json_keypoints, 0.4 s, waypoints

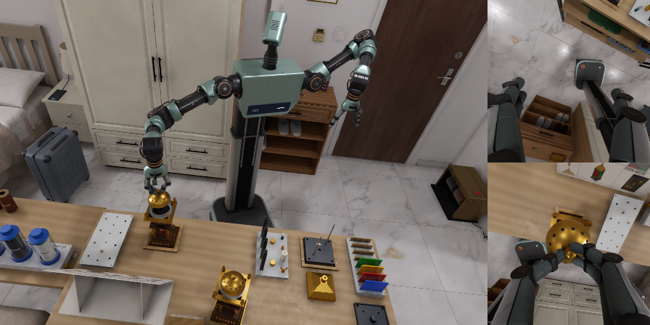R 441 -591 353, 1 0 -100, -10 -99 0, 7, tips 0 -13 145, 12 11 146, -12 12 147. L 314 330 480, 0 0 -100, 0 -100 0, 126, tips 0 75 145, 12 -74 147, -12 -74 147. Base. Camera 1397 -614 1377, -69 28 -67, 30 95 9
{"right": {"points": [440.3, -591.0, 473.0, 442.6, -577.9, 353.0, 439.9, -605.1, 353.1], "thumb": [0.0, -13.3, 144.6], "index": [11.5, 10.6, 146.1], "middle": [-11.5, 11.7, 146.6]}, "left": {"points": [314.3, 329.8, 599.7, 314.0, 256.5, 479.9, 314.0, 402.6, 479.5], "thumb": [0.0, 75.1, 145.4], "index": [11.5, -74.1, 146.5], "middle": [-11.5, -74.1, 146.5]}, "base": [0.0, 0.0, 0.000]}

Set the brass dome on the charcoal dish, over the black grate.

{"right": {"points": [442.2, -595.9, 471.2, 442.6, -586.0, 351.2, 440.8, -605.9, 351.2], "thumb": [0.0, -5.2, 141.4], "index": [11.5, 4.8, 143.1], "middle": [-11.5, 3.6, 143.4]}, "left": {"points": [315.0, 324.6, 600.8, 314.9, 251.7, 480.7, 314.9, 397.8, 480.9]}, "base": [0.5, 2.3, -0.008]}
